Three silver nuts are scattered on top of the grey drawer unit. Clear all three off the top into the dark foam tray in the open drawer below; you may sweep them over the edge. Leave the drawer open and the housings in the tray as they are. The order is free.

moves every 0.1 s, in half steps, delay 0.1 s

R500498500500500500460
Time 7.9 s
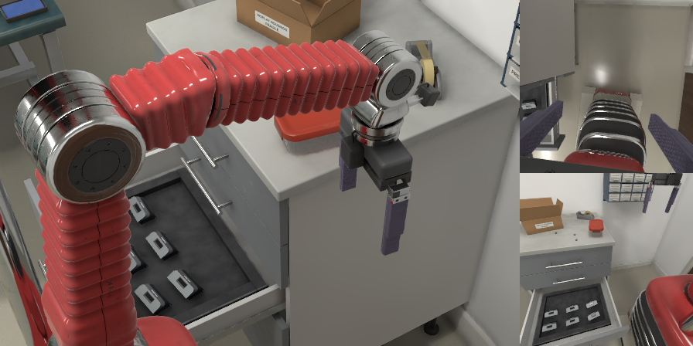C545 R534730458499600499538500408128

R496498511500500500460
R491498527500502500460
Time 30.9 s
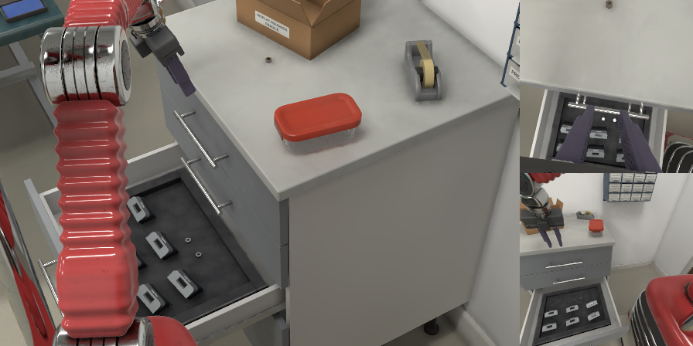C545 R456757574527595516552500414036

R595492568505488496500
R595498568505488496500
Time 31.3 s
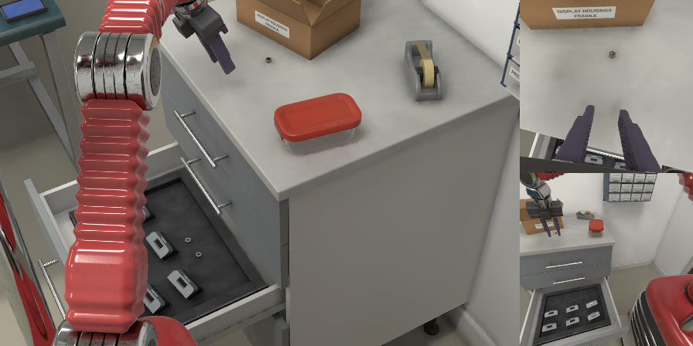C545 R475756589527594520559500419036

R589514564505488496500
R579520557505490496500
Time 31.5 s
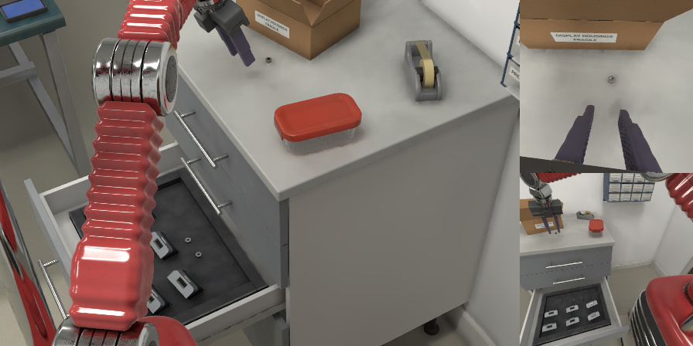C545 R485757596528594522563500422036

R558524543
R534522528501496497500
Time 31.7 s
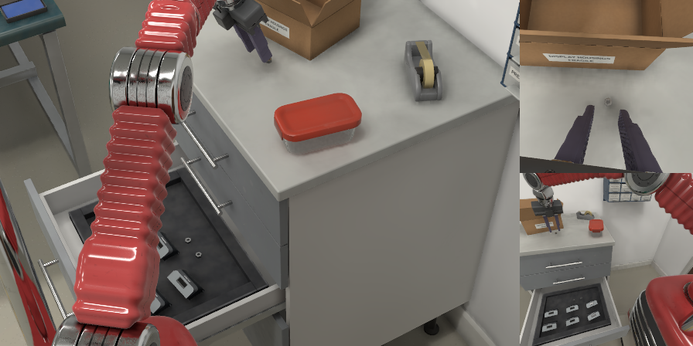C545 R492760602528593524566500424036

R515512513502498499500
R504504505
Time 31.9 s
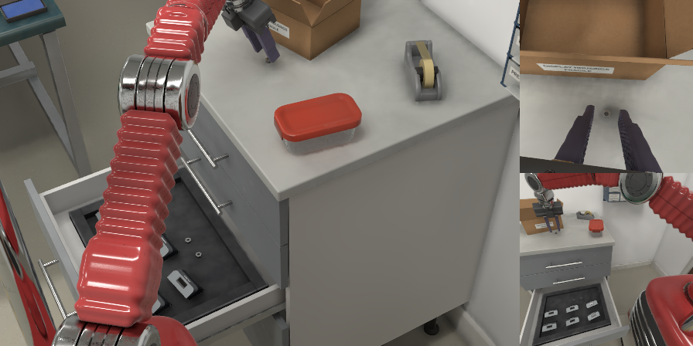C545 R495762604528593524566499425036

hold
hold
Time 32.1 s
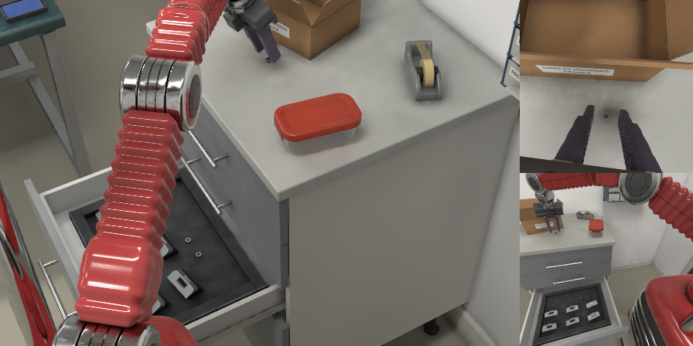C545 R495762604528593525566500425036

R501504502
R504510503500500500486
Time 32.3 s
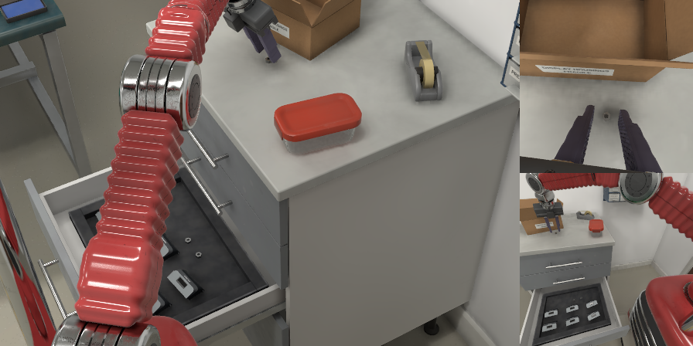C545 R495762604528593525566500425036

R504514503
R504510503
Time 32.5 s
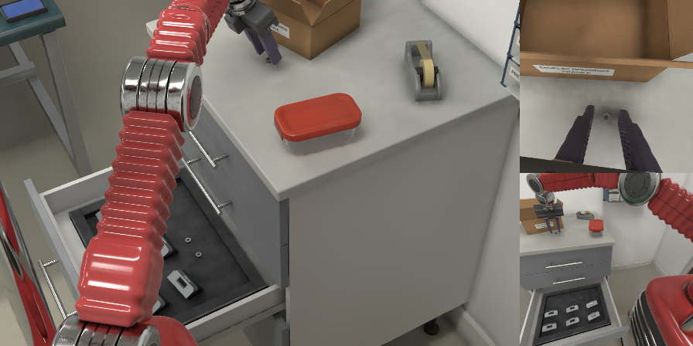C545 R496764605528593525566500425036

hold
hold
